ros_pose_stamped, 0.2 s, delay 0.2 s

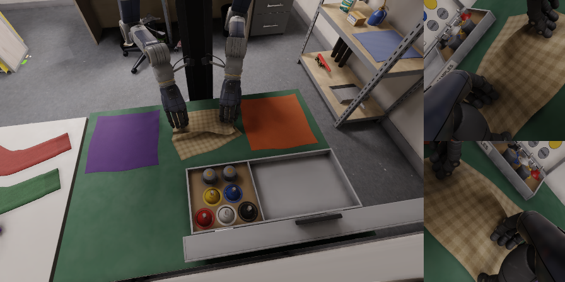R 388 -112 16, 3 -1 -100, 96 28 2, 52, tips 15 13 124, 21 80 125, 4 80 125, -12 81 121, -28 83 109. L 390 61 16, 2 1 -100, -95 31 -2, 52, tips 15 -14 125, 21 -80 125, 4 -81 125, -12 -81 122, -28 -83 110. Base. Camera 904 -60 638, -53 7 -84, 14 99 -1
right_pose: {position: {x: 0.3884, y: -0.1118, z: 0.0159}, orientation: {x: 0.601, y: 0.799, z: 0.003, w: 0.015}}
right_gripper: {position: 0.0519}
right_thumb: {thumb_x: 0.0150, thumb_y: 0.0134, thumb_z: 0.1243}
right_index: {index_x: 0.0207, index_y: 0.0804, index_z: 0.1253}
right_middle: {middle_x: 0.0042, middle_y: 0.0802, middle_z: 0.1250}
right_ring: {ring_x: -0.0120, ring_y: 0.0810, ring_z: 0.1214}
right_little: {little_x: -0.0276, little_y: 0.0829, little_z: 0.1092}
left_pose: {position: {x: 0.3902, y: 0.0615, z: 0.0159}, orientation: {x: -0.589, y: 0.808, z: -0.002, w: 0.010}}
left_gripper: {position: 0.0518}
left_thumb: {thumb_x: 0.0154, thumb_y: -0.0137, thumb_z: 0.1246}
left_index: {index_x: 0.0214, index_y: -0.0804, index_z: 0.1253}
left_middle: {middle_x: 0.0044, middle_y: -0.0805, middle_z: 0.1254}
left_ring: {ring_x: -0.0122, ring_y: -0.0814, ring_z: 0.1220}
left_little: {little_x: -0.0276, little_y: -0.0834, little_z: 0.1096}
base: {forward: 0.0000, left: 0.0000, turn_left: 0.000}

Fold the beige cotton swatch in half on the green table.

right_pose: {position: {x: 0.3881, y: -0.1118, z: 0.0120}, orientation: {x: 0.601, y: 0.799, z: 0.002, w: 0.014}}
right_gripper: {position: 0.0514}
right_thumb: {thumb_x: 0.0152, thumb_y: 0.0134, thumb_z: 0.1244}
right_index: {index_x: 0.0208, index_y: 0.0806, index_z: 0.1254}
right_middle: {middle_x: 0.0041, middle_y: 0.0802, middle_z: 0.1250}
right_ring: {ring_x: -0.0121, ring_y: 0.0808, ring_z: 0.1213}
right_little: {little_x: -0.0276, little_y: 0.0828, little_z: 0.1089}
left_pose: {position: {x: 0.3894, y: 0.0615, z: 0.0116}, orientation: {x: -0.589, y: 0.808, z: -0.002, w: 0.011}}
left_gripper: {position: 0.0522}
left_thumb: {thumb_x: 0.0154, thumb_y: -0.0132, thumb_z: 0.1247}
left_index: {index_x: 0.0216, index_y: -0.0802, index_z: 0.1254}
left_middle: {middle_x: 0.0044, middle_y: -0.0807, middle_z: 0.1255}
left_ring: {ring_x: -0.0122, ring_y: -0.0812, ring_z: 0.1220}
left_little: {little_x: -0.0275, little_y: -0.0833, little_z: 0.1096}
base: {forward: 0.0001, left: 0.0000, turn_left: 0.000}
